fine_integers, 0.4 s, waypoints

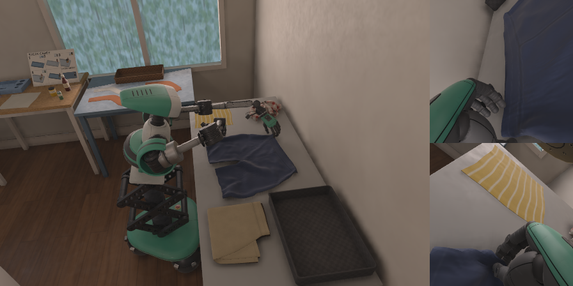R 429 210 15, 0 -1 -100, 9 100 -1, 0, tips 15 42 122, 21 57 125, 4 58 125, -13 52 122, -27 54 109. L 773 162 26, 23 3 -97, -46 88 -9, 48, tips 15 -15 124, 21 -78 125, 4 -78 125, -13 -79 122, -27 -81 109. Base. Camera 289 -1300 1173, 6 78 -62, 99 -12 -6
42907,20975,1463,1457,31357,-138,11,1518,4232,12238,2115,5684,12515,383,5801,12529,-1271,5202,12203,-2741,5406,10949,77263,16203,2637,-7123,28184,-452,4792,1511,-1528,12444,2138,-7814,12509,384,-7825,12532,-1268,-7858,12203,-2727,-8084,10946,0,0,0

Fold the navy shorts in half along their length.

42930,20971,1321,1463,31362,-151,0,1835,6518,11130,2032,4203,11900,439,4923,12133,-1265,5226,12187,-2723,5482,10949,77301,16209,2170,-7127,28200,-446,4796,1532,-1478,12408,2134,-7821,12506,388,-7863,12564,-1265,-7879,12206,-2780,-8030,10949,4,1,0
